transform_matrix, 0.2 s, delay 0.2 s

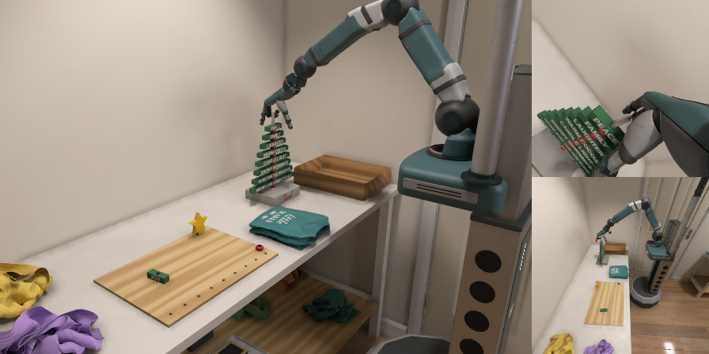R 673 17 1028, 2 -10 -99, 99 14 0, 72, tips 15 -12 123, 15 106 124, 7 43 74. Base. Camera -277 1249 1371, 59 -73 -33, -78 -63 0
matrix: -0.143 0.990 0.018 0.673 0.985 0.144 -0.099 0.017 -0.101 0.004 -0.995 1.028; gripper: 0.072; thumb: 0.015 -0.012 0.123; index: 0.015 0.106 0.124; middle: 0.007 0.043 0.074
base: 0.000 0.000 0.000

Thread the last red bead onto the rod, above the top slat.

matrix: -0.143 0.990 0.007 0.667 0.986 0.143 -0.088 0.031 -0.088 -0.006 -0.996 1.070; gripper: 0.044; thumb: 0.015 0.007 0.118; index: 0.015 0.087 0.121; middle: 0.007 0.044 0.074
